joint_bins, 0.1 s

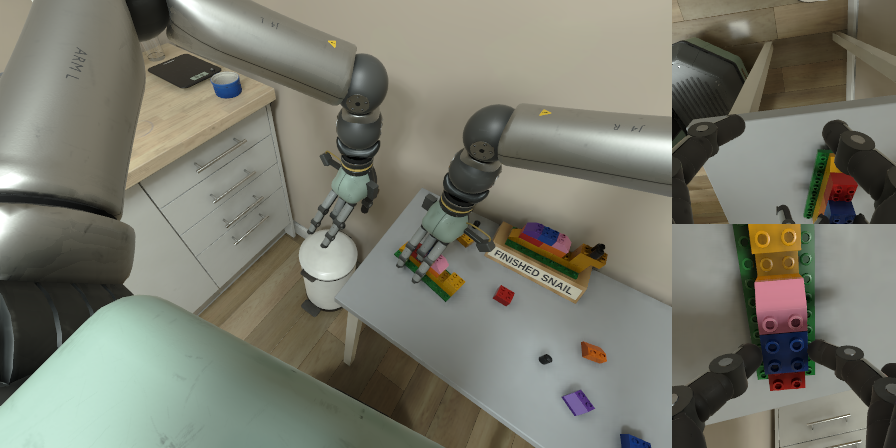R joints 102 10 -113 89 -68 15 13, 524 -16 77, -4 2 -100, -91 40 5, 30, tips 0 -24 144, 23 81 144, 0 24 146, -23 77 145. L joints 116 30 -125 108 -63 15 -40, 512 169 117, 0 -1 -100, 91 -41 0, 53, tips 0 36 145, 23 -102 129, 0 -34 146, -23 -103 129. Torso joints 687. Base. Camera 124 32 625, 55 26 -80, 42 -91 0

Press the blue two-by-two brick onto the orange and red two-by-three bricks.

130 129 127 122 127 131 123 89 128 126 128 128 134 124 128 129 128 128 134 125 128 128 128 128 128 128 128 109 128 128 128 128 128 128 128 128 128 128 128 128 128 128 128 128
